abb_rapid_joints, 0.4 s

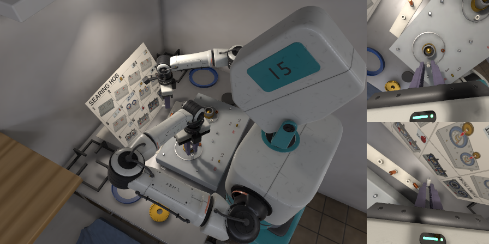R joints 91 15 -104 52 -81 80 -10, 606 -148 48, 0 0 -100, 72 -70 0, 11. L joints 106 17 -103 114 -80 76 -112, 342 20 109, 0 0 -100, -44 -90 0, 22. Torso joints 384. Base. Camera 53 452 1032, 35 -46 -81, -80 -60 -1
T_ROB_R: MoveAbsJ [90.5,15.5,-103.6,52.2,-81.3,79.6,-10.0], vmax, fine, tool0;
T_ROB_R: g_MoveTo 10.7;
T_ROB_L: MoveAbsJ [105.6,16.9,-103.4,113.8,-79.6,76.1,-112.4], vmax, fine, tool0;
T_ROB_L: g_MoveTo 21.5;
Set_torso [384.5];
Set_base [0.0,0.0,0.0];

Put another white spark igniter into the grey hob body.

T_ROB_R: MoveAbsJ [91.8,16.5,-103.2,54.1,-81.0,80.8,-9.1], vmax, fine, tool0;
T_ROB_R: g_MoveTo 0.0;
T_ROB_L: MoveAbsJ [106.5,17.1,-102.3,113.6,-78.2,77.2,-112.8], vmax, fine, tool0;
Set_base [-0.1,0.0,0.0];
